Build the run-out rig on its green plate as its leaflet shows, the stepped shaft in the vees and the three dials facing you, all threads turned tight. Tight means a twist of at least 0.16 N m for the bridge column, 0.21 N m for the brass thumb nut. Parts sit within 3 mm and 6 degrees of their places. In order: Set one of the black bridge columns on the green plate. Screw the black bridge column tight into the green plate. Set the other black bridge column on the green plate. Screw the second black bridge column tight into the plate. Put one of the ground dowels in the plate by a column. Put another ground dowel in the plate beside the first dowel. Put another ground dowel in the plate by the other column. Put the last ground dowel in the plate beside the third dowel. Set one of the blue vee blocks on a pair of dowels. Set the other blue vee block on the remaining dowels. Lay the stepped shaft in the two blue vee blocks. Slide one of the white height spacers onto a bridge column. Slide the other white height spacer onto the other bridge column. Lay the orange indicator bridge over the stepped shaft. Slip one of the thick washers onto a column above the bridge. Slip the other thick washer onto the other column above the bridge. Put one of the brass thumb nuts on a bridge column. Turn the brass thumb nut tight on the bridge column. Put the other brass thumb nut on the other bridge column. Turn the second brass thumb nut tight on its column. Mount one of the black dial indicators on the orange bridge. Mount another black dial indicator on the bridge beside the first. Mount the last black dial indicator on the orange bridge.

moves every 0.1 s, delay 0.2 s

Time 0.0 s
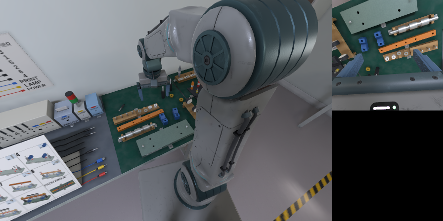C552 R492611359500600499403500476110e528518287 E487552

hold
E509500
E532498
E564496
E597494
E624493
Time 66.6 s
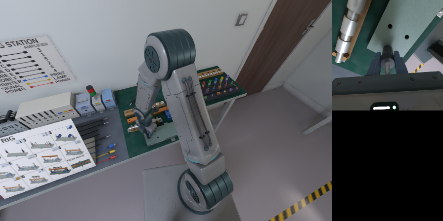C552 R479676345501600500578500437026e507538320 E491552

R500500500500561500500
R500500500500560500500e483500486
R500500500500560500500
R500500501500560500500
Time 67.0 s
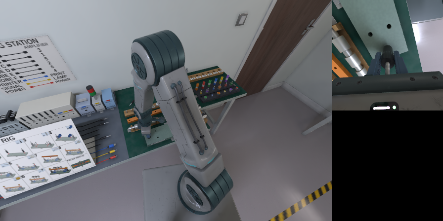C552 R479676345500600500497500400026e500537316 E491552

R500500501500560500500
R501500501500560500500
R501500501500560500500
R501500501500560500500
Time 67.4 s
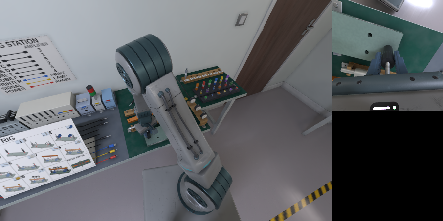C552 R478676344500600499420499439026e493538310 E491552

R501500501501561500500
R502500502501561500500
R502500502500560500500e479507484
R502500502500560500500
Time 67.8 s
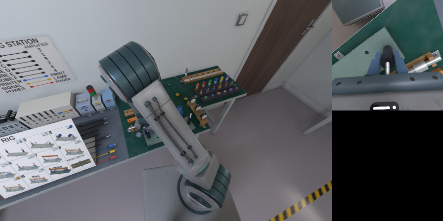C552 R478676344499600499403500525026e487540304 E491552

R502500501501560500500
R502500501501560499500
R503500501500560499500
R503500501500561500500
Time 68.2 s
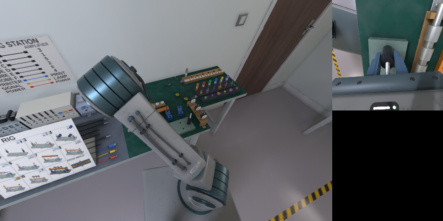C552 R478677344499600499449500586026e478543298 E491552

R503500501501560499500
R503500501500560499500
R503500501500561500500e482515484
R503500500500561499500
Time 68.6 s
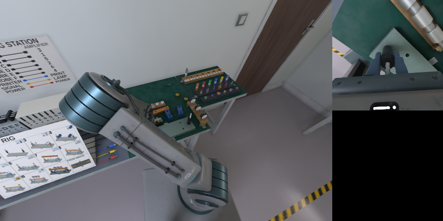C552 R478677344498600499545501589026e471548291 E491552

R503500500500560499500
R503500500500560499500
R502500500500545499500
R502499500500520500500
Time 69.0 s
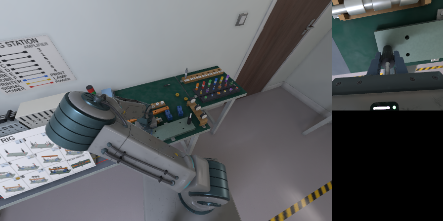C552 R478676344498600499598502520026e464554285 E491552

R502499500500505500500
hold
R502499500500499499510
R502499500500499499508
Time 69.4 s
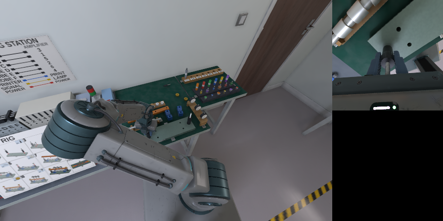C552 R478677344499600499598501479026e462557283 E491552

R501500500500499500500
R500501500500484500500e502498502
R500500500500460500500
R500500499500444500500
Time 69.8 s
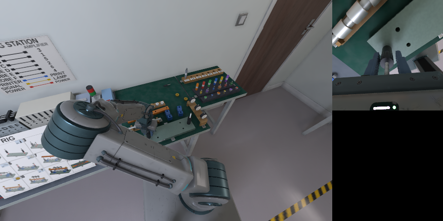C552 R478676345499600500598501480034e461557283 E491552

R501500500500440500500e513486512
R501500500500440500500
R500500500500440499500
R500499500499439499500
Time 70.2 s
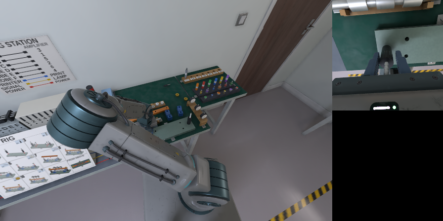C552 R478677344499600500587501549034e466552287 E491552

R500499500499439500500e517488514
R500500500500440500500
R500500500500440500500
R500499500499440500500
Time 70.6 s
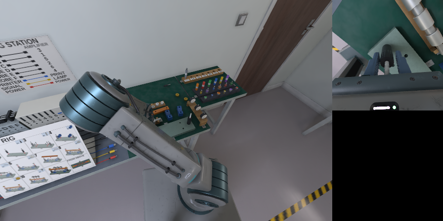C552 R478676345499600499516501599034e473546293 E491552

R500500500499440500500
R500500500500439500500e517492515
R500500500500439500500
R500500500500440500500
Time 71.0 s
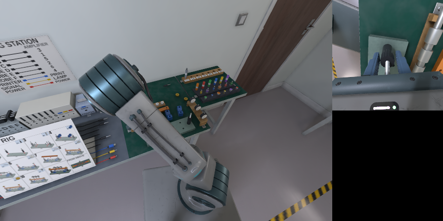C552 R478676344499600499433500574034e481542300 E491552

R501500500499440500500
R500499500499440500500
R500499500500440500500
R500500500500440500500
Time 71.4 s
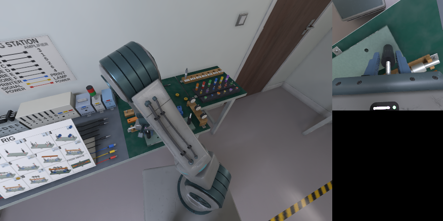C552 R478677345500600499400500493034e489539306 E491552

R500500499500440500500e513498510
R500500500500440500500
R500500500500440500500
R500500500500440500500
